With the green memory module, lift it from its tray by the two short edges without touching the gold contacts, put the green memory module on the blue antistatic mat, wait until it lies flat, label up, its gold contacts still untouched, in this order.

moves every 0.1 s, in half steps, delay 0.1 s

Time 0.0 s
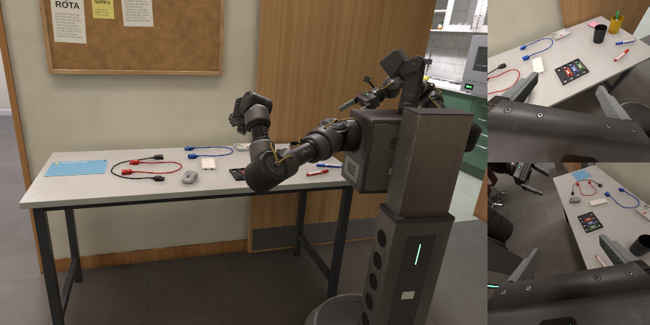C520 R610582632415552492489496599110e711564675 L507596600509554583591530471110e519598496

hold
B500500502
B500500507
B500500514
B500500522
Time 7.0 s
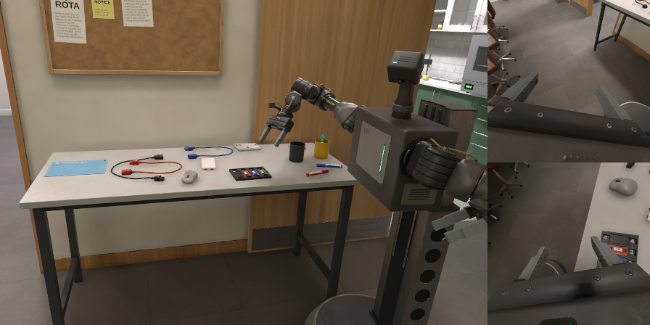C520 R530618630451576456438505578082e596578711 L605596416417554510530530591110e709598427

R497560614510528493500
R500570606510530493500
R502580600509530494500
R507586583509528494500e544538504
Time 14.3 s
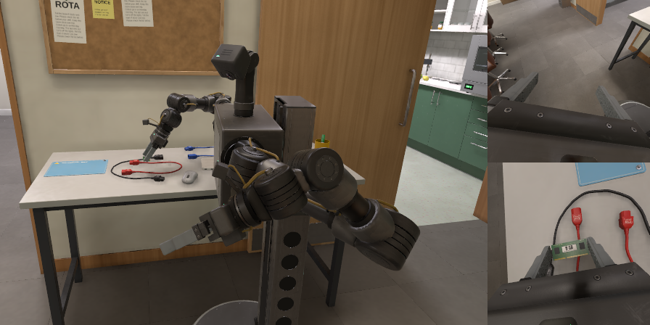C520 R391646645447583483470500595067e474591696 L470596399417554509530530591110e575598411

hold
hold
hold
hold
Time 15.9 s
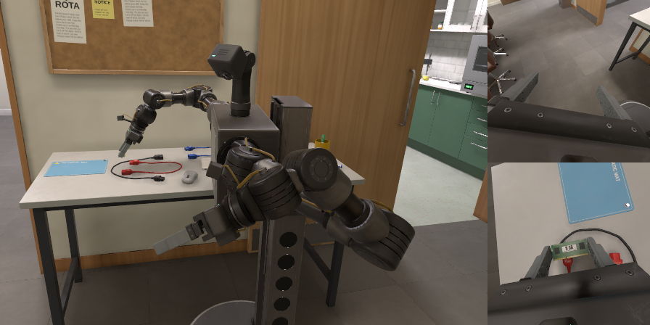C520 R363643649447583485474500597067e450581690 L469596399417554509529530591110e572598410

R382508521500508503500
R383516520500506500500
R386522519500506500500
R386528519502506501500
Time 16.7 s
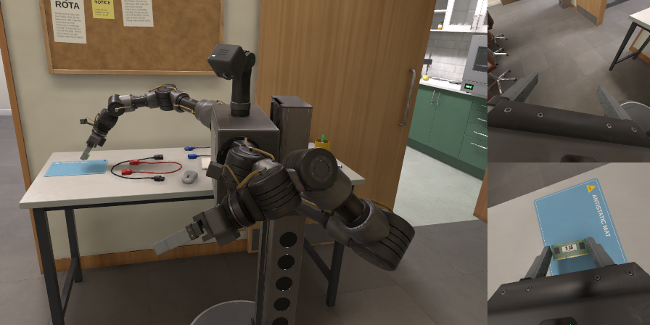C520 R318651656446583490482500598067e415580665 L469596399417554509529530591110e572598410

R468548507
R487540505
R496532502500502500500
R499520502
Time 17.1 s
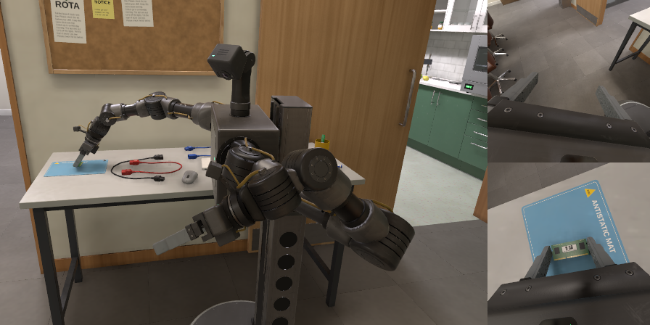C520 R308661658445583491484500599067e407588656 L468596399417554509529530591110e572598410

R500512500
hold
hold
R500500500
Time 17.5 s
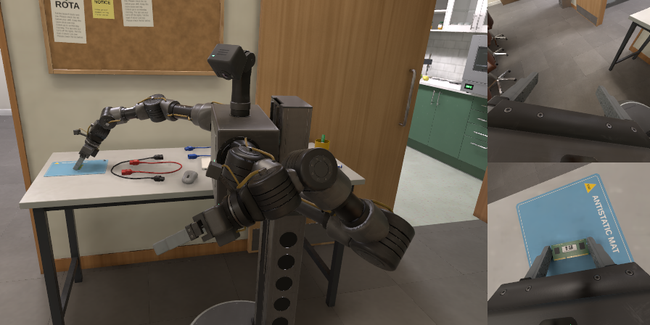C520 R308664658445583491485500599067e407590656 L468596399417554509529530591110e572598410

hold
hold
R500500500500500500521
hold
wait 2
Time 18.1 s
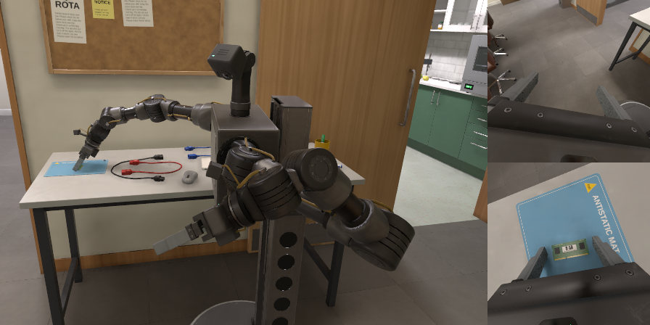C520 R308665658445583491485500599088e407590655 L468596399417554509529530591110e572598410

R502494501
R502486501
R506470502500500500522
R513454502
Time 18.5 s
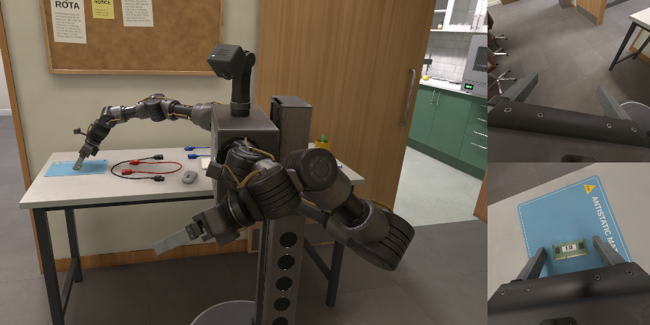C520 R308663658445583491485500599088e407589656 L468596399417554509529530591110e572598410

R525438503
R538428505e541444546
R549424508
R555430510
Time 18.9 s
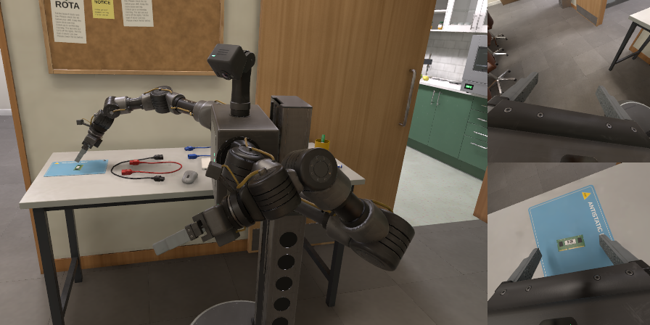C520 R312653659444583492485500599110e412581662 L468596399417554509529530591110e572598410

R551444507
R540462506
R525478503
R512492501
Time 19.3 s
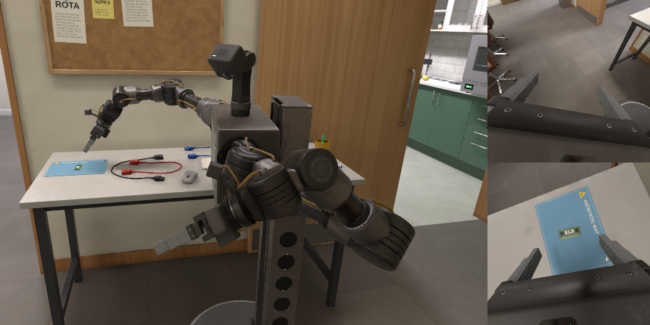C520 R322641660444583492485500599110e422574671 L469596399417554509529530591110e572598410

hold
hold
hold
hold
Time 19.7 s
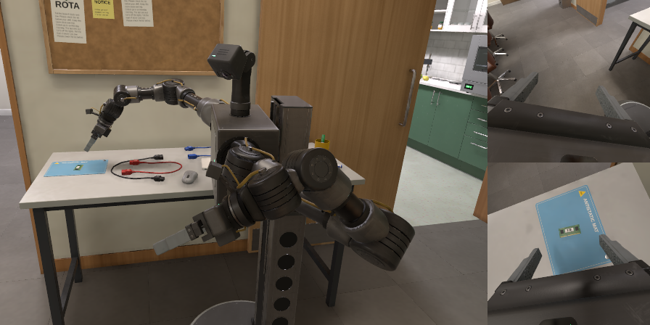C520 R323640660445583491485500599110e423573672 L468596399417554509529530591110e572598410

hold
hold
hold
hold
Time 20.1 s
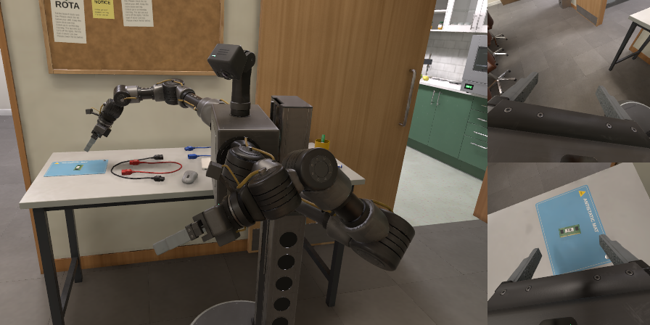C520 R323640660445583491485500599110e423573672 L468596399417554509529530591110e572598410

hold
hold
hold
hold
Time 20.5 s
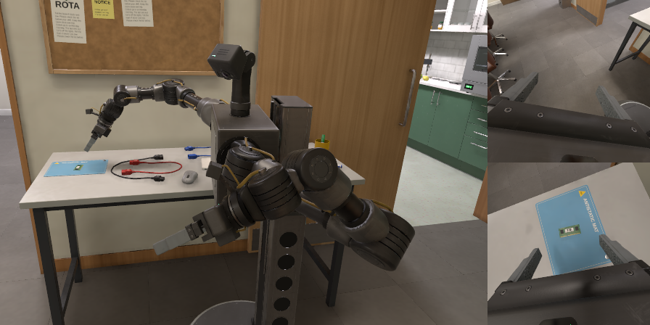C520 R323640660445583491485500599110e423573672 L468596399417554509529530591110e572598410

hold
hold
hold
hold
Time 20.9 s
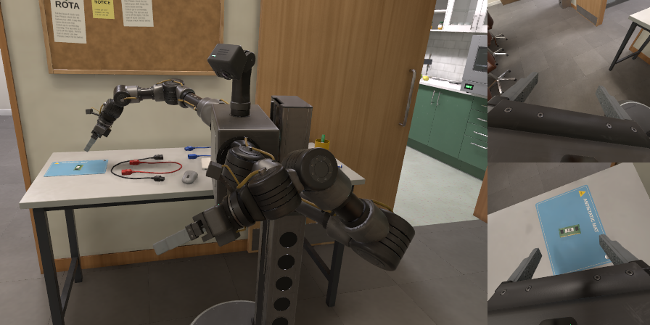C520 R323640660445583491485500599110e423573672 L468596399417554509529530591110e572598410

hold
hold
hold
hold
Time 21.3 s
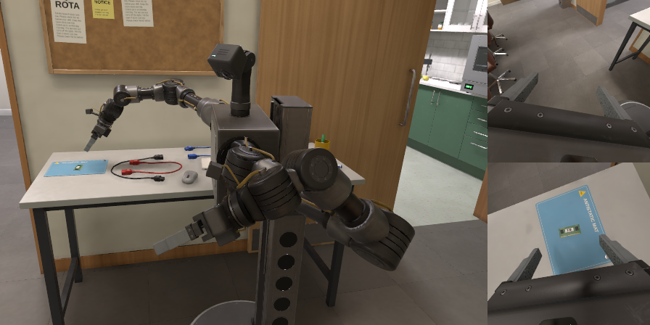C520 R323640660445583491485500599110e423573672 L468596399417554509529530591110e572598410

done
